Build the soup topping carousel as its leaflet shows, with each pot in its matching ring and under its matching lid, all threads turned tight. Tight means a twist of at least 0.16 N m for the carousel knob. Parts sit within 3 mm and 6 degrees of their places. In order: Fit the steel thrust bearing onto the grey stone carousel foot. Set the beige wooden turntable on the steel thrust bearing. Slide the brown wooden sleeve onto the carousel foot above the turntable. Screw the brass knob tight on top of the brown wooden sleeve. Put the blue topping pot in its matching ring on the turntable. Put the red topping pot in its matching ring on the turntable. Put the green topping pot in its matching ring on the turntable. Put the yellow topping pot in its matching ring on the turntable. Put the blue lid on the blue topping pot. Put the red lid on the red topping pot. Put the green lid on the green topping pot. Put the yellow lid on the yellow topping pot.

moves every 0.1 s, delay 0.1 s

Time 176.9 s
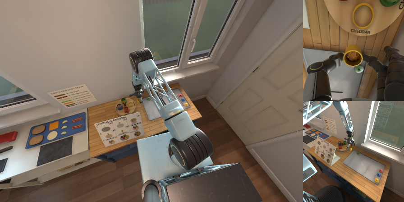C556 R459762433500600500460500592050t500461676i530595676m500534678r470595676e483591382

R450496489501509501500
R455496490500508501500
R465497492500506500500
R477498496
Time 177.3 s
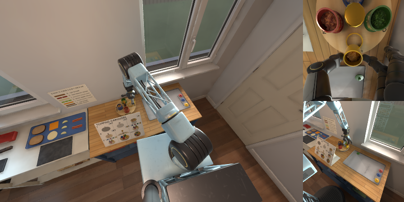C556 R437760428500600500473500596050t500461676i530595676m500534678r470595676e468594372

R489499497
R498499500
hold
hold
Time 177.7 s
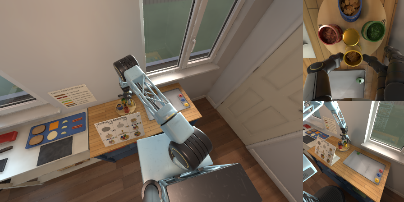C556 R433760427500600500474500597050t500461676i530595676m500534678r470595676e466594371

R500506501499501500500
R501511502498501499500
R501512501
R500508501500500499500
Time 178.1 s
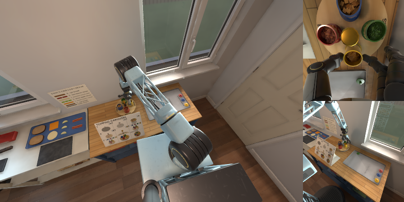C556 R433762428501600499475501597050t500461676i530595676m500534678r470595676e466597372

R500506499
R500505500
R501506500
R501506500
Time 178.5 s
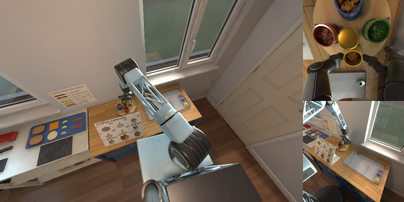C556 R433765428502600499475502597050t500461676i530595676m500534678r470595676e465600372

hold
hold
R500500500
hold
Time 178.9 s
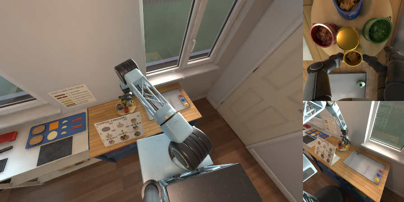C556 R433767428502600499475501597050t500461676i530595676m500534678r470595676e465602372

hold
R500501500500499500500t500505499m500492498
R500500500500498500500t500499500m500499500
R500500500500499500500m500501500
R501499500500501500500t500499500
R505492501m500501500
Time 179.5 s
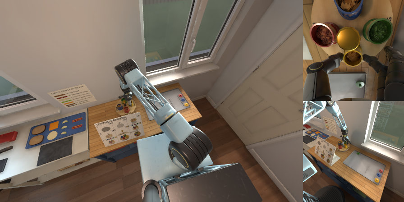C556 R433767428502600499474501596053t500459676i530595676m500535678r470595676e465602372

R512485502t500499500m500501500
R528486504t500495500i500502499m500505500r500502499
R544493506i500515492m500506500r500515492e522484512
R555499508t500497500i500517491r500520489e528488516
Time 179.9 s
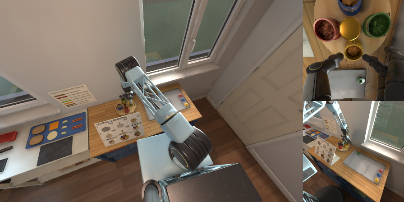C556 R438763429501600499475501597056t500458676i530595676m500537678r470596676e468596373

R557501508i500516490r500519488
R558501507499499500500i500515489r500515489
R558501508i500513490r500510492
R557501509500499500500i500509493r500507494
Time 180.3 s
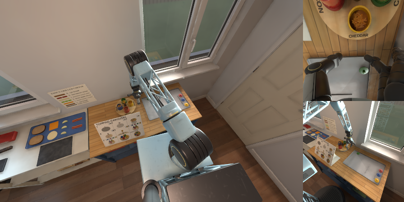C556 R460762432501600499474501597063t500455676i530614665m500542678r470617663e480592380

R557502508i500505496
R558502507i500503498
R559501508r500501499
R558501508500499500500
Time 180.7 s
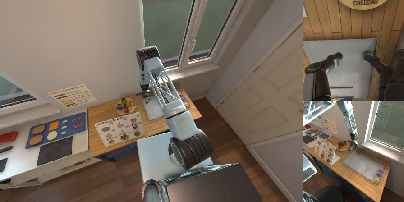C556 R487763436501600499473501596063t500455676i530625657m500542678r470624657e500589389

R557501508
R557502507
R558501508
R558501508
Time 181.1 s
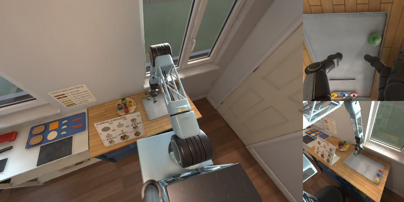C556 R507764439501600500472501596063t500455676i530625657m500542678r470624657e513588393

R558501508500499500500
R558502508
R558501508
R557501508
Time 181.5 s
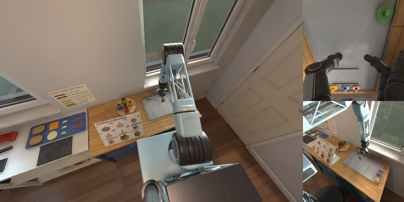C556 R530764442501600500471501596063t500455676i530625657m500542678r470624657e531589396

R557501507500499500500
R557502507
R558502508
R558502508
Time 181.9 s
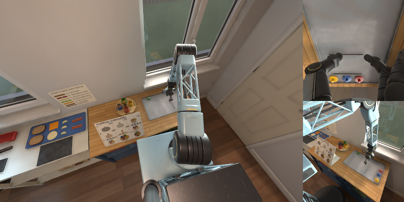C556 R556765446501600499470501595063t500455676i530625657m500542678r470624657e554592396

R558501508
R557501508500499501500
R557501508
R556501508
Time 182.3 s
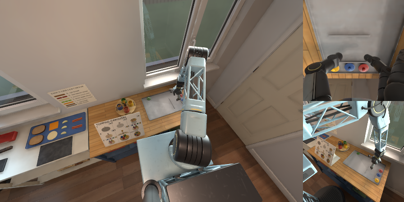C556 R576765449500600499470501595063t500455676i530625657m500542678r470624657e567594395

R551501507
R542501506
R531501504
R517500503
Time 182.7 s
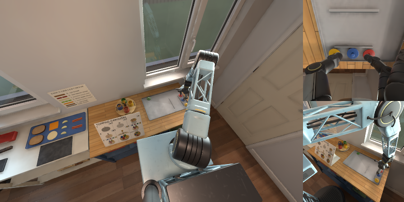C556 R597766452500600499469501595063t500455676i530625657m500542678r470624657e581599392

hold
hold
hold
hold
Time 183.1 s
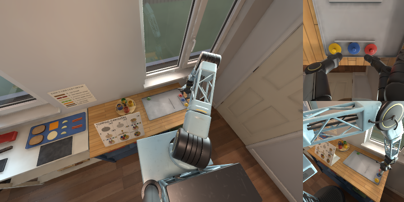C556 R601766453500600499469500595063t500455676i530625657m500542678r470624657e584600392

R500504500t500503500m500497500
R501509501t500507500m500493500
R501513501501500500500t500510500m500490500
R501513502t500512500m500489500
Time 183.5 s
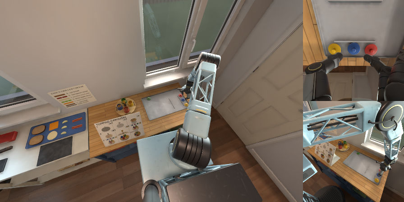C556 R601768453500600499469501595059t500457676i530625657m500540678r470624657e584602392

R500512501t500512500m500488500
R500512501t500501500m500498500
R500512500t500504499i500498502m500493498r500497503
R501512501t500502500i500499500m500498500r500501500
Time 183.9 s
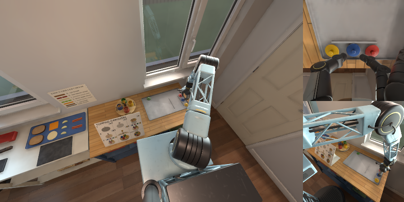C556 R602773454500600500469500595035t500469676i530625657m500528678r470624657e585607393

R500512500t500504500m500497500
R500513500500500499500t500504500i500501499m500499501r500501499
R500512500t500501500m500497500
R500511500t500505499i500502498m500491498r500498502
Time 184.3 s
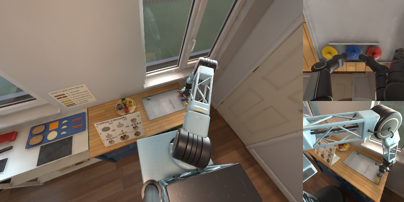C556 R602778454500600500469500595030t500471675i530620661m500525678r470624658e584612393

R500507499t500501500i500504496m500500501r500502498
Rt500503499i500503497m500497499r500501499
Rt500500501i500503497m500504501r500503497
hold
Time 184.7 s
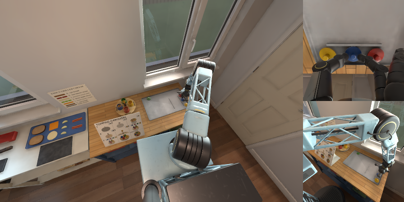C556 R602781454501600500469500595024t500474675i530620661m500521678r470622659e584614394

Rt500499501
Rt500502500i500506495m500497500
R500500500t500505500m500496500
Rm500496500
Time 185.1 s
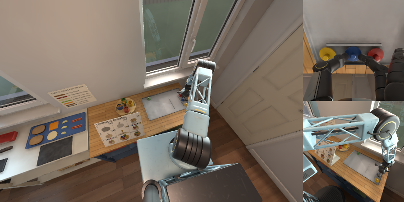C556 R602781454501600500469500595026t500474676i530619662m500523678r470622659e584614394

Rt500505500m500496500
Rt500505500m500496500
Rt500505500m500496500
Rt500499500m500499500
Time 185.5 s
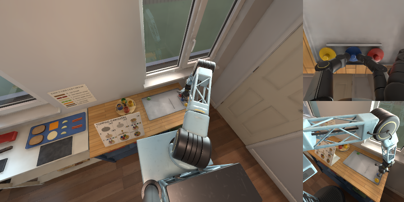C556 R602781454501600500469500595016t500479676i530624657m500518678r470622659e584614394

Rt500502499i500499500m500496499r500502498
Rt500505498i500495504m500492497r500498502
Ri500493506r500494505
R497496499t500506498i500492506m500492497r500492506
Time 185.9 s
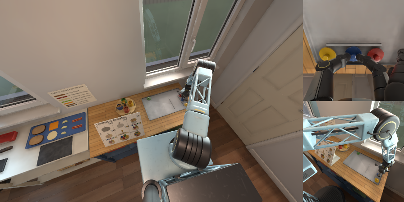C556 R602781454501600500469500595013t500480676i530620660m500517678r470619662e584614394

R492490497i500492506r500492506
R483480495i500492506r500495503
R475472492i500492505r500499500
R468464490500499500500i500492505
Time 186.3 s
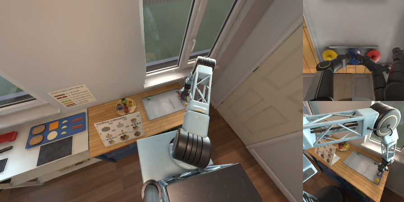C556 R597776453501600501469500595005t500483675i530612667m500512676r470607671e582610394

R463461489t500503500i500492505m500498500r500504498
R460462489t500498502i500517487m500505503r500520485
R472476493t500500502m500502503
Rt500502501m500500502
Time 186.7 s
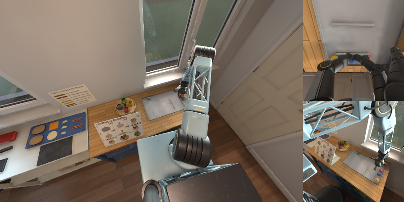C556 R582760449501600501468499595005t500484675i530618662m500512677r470619662e571589393

R500501499t500504501m500496501
Rt500505500m500495500r500502498
Rt500505500
Rt500503499i500500501m500496498
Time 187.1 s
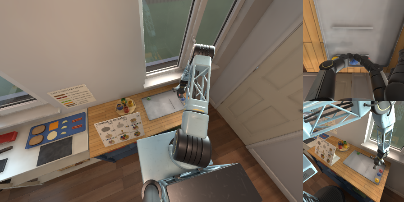C556 R581760448501600501469500595000t500488676i530624657m500509679r470624657e570589393

R505501501500499500500t500499499m500499498
R513503503500498500500t500492499m500507499
R521506505500496500500t500486500i500500499m500514500
R528508507500494500500t500486500i500500499m500515500
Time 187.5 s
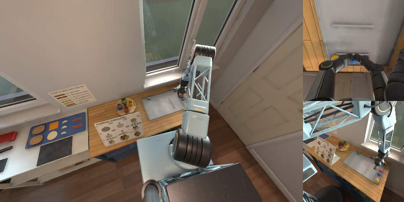C556 R586761449501600500466500594008t500483676i530624658m500514678r470625657e574591393

R531509509500493500500i500501499
R532509509500493501500m500505500
R527508508500494501500t500498500
R523506506500495500500
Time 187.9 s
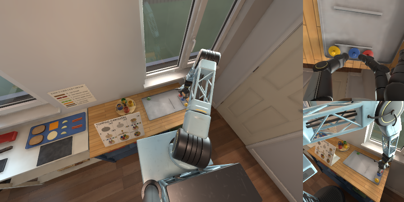C556 R598765453500600500457500590028t500473676i530625656m500524678r470625657e584598391

R513504504
R505501502
hold
hold
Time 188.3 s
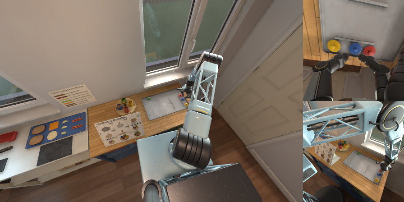C556 R602766454500600500455500589028t500473676i530625657m500524678r470625657e586601391

hold
R500503502500493500500
R500507504500485500500
R500509505500481500500
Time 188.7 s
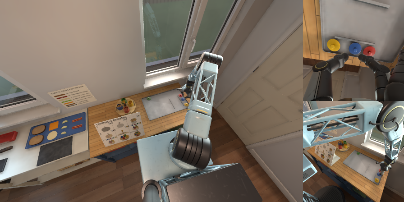C556 R602767455500600500447500585028t500473676i530625657m500524678r470625657e587602391

R500509505500481500500
R499510504500483500500
R499513502500485500500
R500520500500491500500
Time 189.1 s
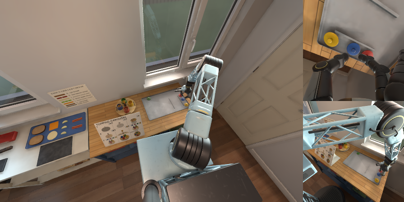C556 R601771456500600500429500571028t500473676i530625657m500524678r470625657e589606391

R500524500
R499523499
R500517501
R500509500
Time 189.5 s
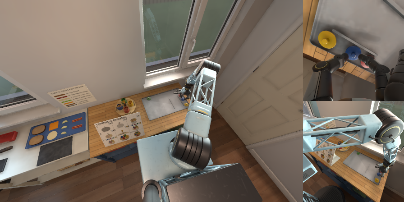C556 R601780456500600500426500567028t500473676i530625657m500524678r470625657e590614391

hold
hold
hold
Rt500503500m500498500
Rt500505500m500496500
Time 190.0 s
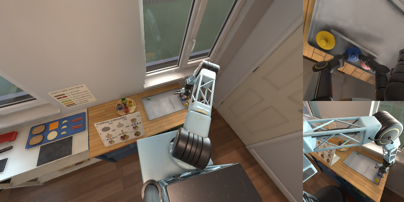C556 R601781456500600500426500567028t500473676i530625657m500524678r470625657e590616392

hold
Rt500505500m500496500
Rt500505500m500496500
Rt500505500m500496500
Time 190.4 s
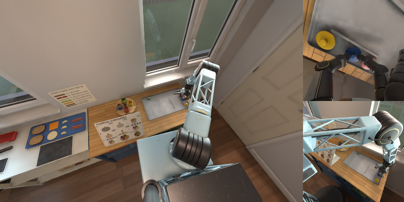C556 R601781456500600500426500567018t500479676i530625657m500520678r470625657e590616392

Rt500505500m500496500
Rt500501500m500499500
Rt500503498i500496504m500494498r500496503
Rt500504498i500493506m500492497r500493506
R499496500t500506498i500493506m500491497r500493506
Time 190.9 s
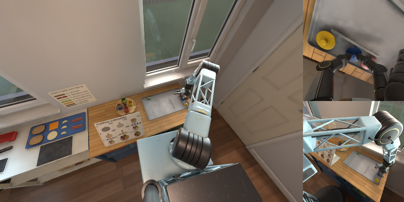C556 R601781456500600500426500567014t500481676i530622659m500518678r470621660e590616392

R496488499i500492506r500492506
R487482498i500492506r500492506
R472481495i500492506r500492506
R458483492i500492505r500492505
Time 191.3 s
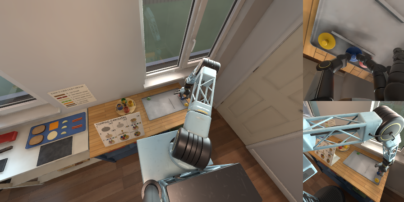C556 R596776455500600500426500567013t500481676i530612667m500518678r470612667e586609392

R449485490i500492505r500492505
R447486489i500493504r500493504
R446487489i500493504r500493504
R446487490
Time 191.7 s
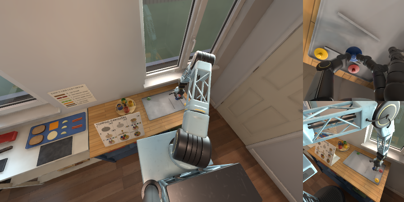C556 R578770451500600500426500567013t500481676i530604672m500518678r470604672e577601394

R445487490i500495502r500495502
R445487489500499501500
R445486489i500497501r500497501
R446487489
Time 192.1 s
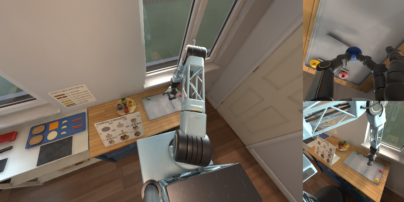C556 R556765447500600501425499566013t500481676i530598674m500518678r470598675e561593396

R446486490
R445487489
R445486490
R445487490
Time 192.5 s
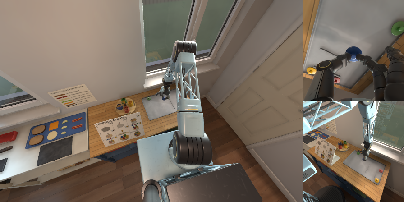C556 R534760442500600501425499566013t500481676i530598675m500518678r470597675e545585395

R446487490
R446487489499499500500
R446487489
R445486490
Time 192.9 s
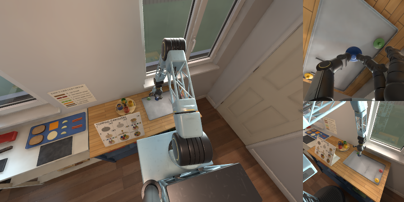C556 R509754437500600500425500566013t500481676i530598675m500518678r470597675e524579392

R445487490
R446487489
R446487489
R446486490500499500500
